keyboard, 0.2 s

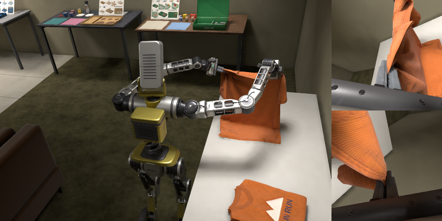R 635 915 1619, 55 65 52, 23 -72 66, 3. L 315 920 1736, 89 42 14, -24 72 -66, 3. Base. Camera 2133, -5 57 82, 100 9 0

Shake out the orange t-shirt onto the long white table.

R> f15 x3 L> a1 f15 x3
